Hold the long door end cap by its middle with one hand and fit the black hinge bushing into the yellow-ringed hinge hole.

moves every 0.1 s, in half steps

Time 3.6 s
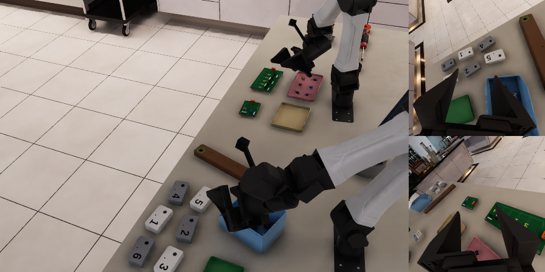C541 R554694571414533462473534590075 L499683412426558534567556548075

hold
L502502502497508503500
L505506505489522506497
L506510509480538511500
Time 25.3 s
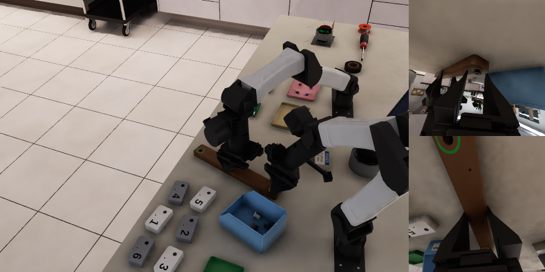C541 R507721467509599487571503571042 L538711445430570516486509401038

L500476500501502504500
L500478500501504506500
hold
L500498500
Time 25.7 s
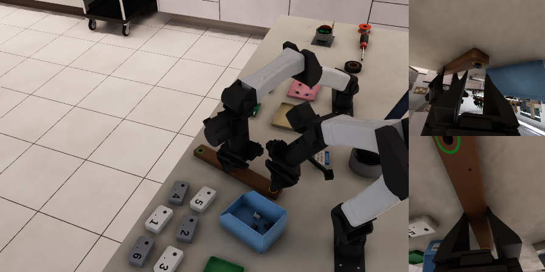C541 R507721467509599487571503571042 L538708445429568518484509402038

hold
L500500500500502502471
hold
hold
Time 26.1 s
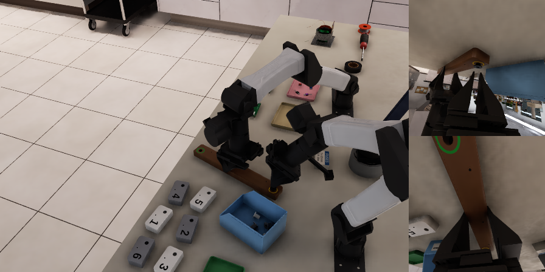C541 R507721467509599487571503571042 L538708445429568518484509402011

hold
L500506500
L500514500
L502520498498500500500
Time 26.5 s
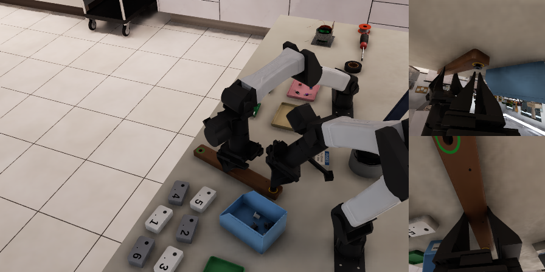C541 R507721467509599487571503571042 L538709445428567518484510402007

L503520497498500498500
L503520495495500497500
L508524490493502495500
L512526487490502494500
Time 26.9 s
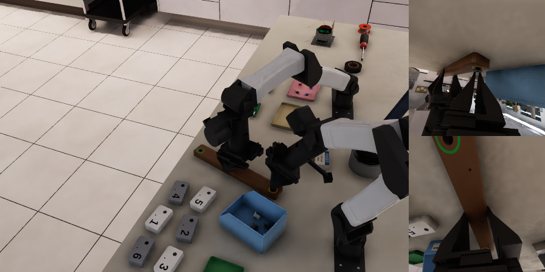C541 R507721467509599487571503571042 L538710446429567519483510402007

L509528484490502494500
hold
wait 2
L526542468482504485500
L535558453475504481500
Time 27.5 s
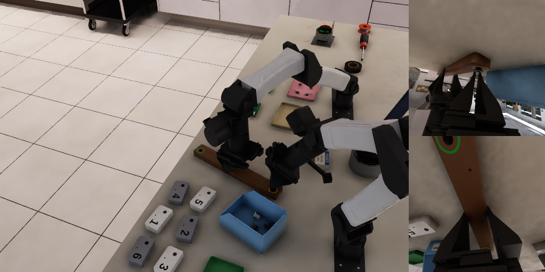C541 R507721467509599487571503571042 L538711446428567519483510402007

L540568440468506476500
L543576427461506474500
L550582418457508473500
L552582411455508471500
L554588400450508468500
L559592393448508466500
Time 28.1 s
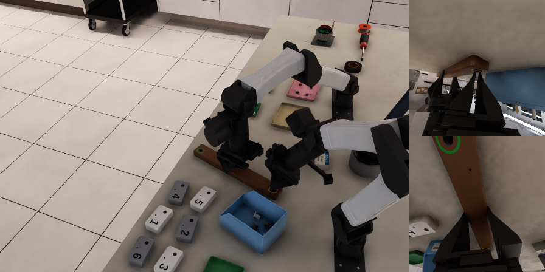C541 R507721467509599487571503571042 L540714446432570520482510402007

L563594384445508465500
L565598377441508464500
L565598375
L561594378
L553584388446506469500
L546578400451504474500
L537568414458504478500
L528558432466502483500
L516542451476500491500
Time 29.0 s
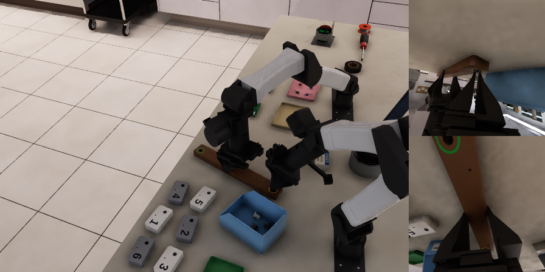C541 R507721467509599487571503571042 L539713446430569520482511402007

L506522472487498497500
L500508484491498498500
L501496494496500499500
L503486497498500498500
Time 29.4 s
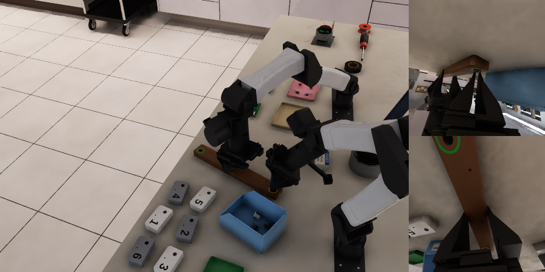C541 R507721467509599487571503571042 L538711445428567518484509402007

L504478499
L501478504502500500500
hold
L501494504
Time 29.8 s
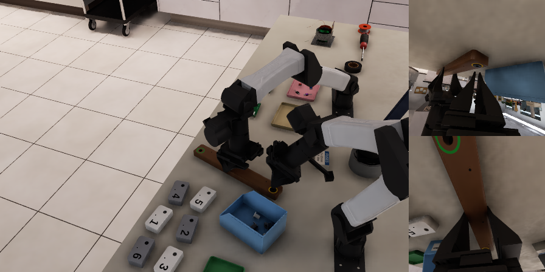C541 R507721467509599487571503571042 L538709445428567517484508402007

L502496502
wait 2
R500500500500500500525 L500492502
R500498498 L500486502
R503486495495500505500 L504478501
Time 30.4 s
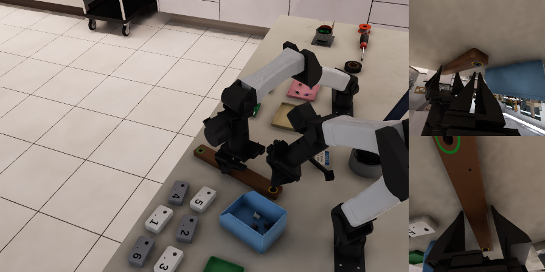C541 R507721466509599487571503571067 L538707445428567517484509402007

R500468500488500511500 L508470498500502500533
R502450502485500514500 L510456492
R508436500481498516500 L512448489
R519432510481500516500 L515448486
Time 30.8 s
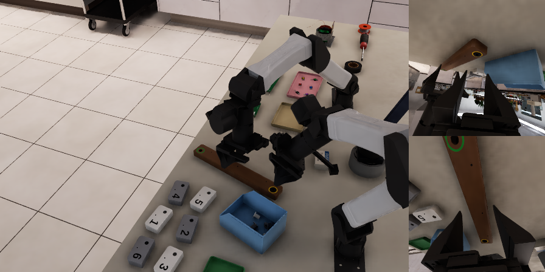C541 R508713467500597478570516570067 L540700444429568518483509402040

R536434525483500514500 L517452484
R546448533484500512500 L515460484
R548464534488500511500 L512468487
R539480526492500508500 L508478492
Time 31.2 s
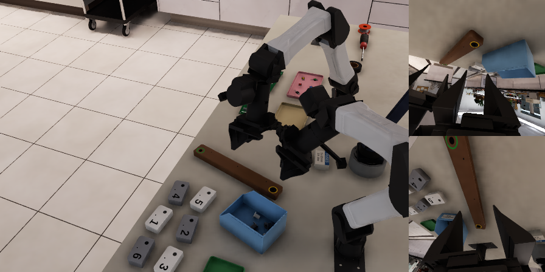C541 R516702472491594468568529568067 L543693441429568518484509402040

R525490519 L505486495
R512496510 L502492498
R505496503498500500500
hold
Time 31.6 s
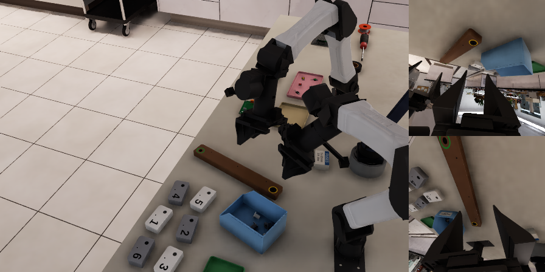C541 R519701474490594466567531567067 L544691440429568518484508402040

hold
R500496502
hold
hold
hold
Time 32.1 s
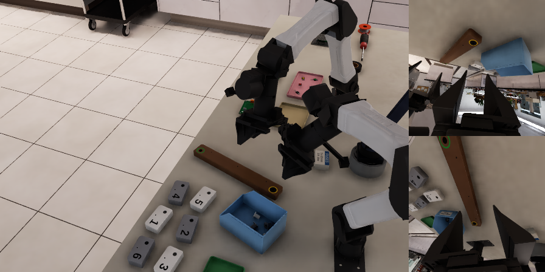C541 R519701474490593466567532567067 L544691440429568518484508402040

hold
hold
hold
hold
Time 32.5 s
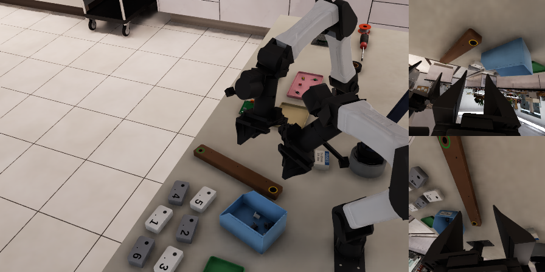C541 R519701474490593466567532567067 L544691440429568518484508402040

hold
hold
hold
hold
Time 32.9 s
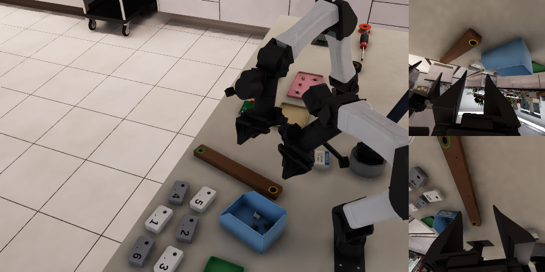C541 R519701474490593466567532567067 L544691440429568518484508402040

done
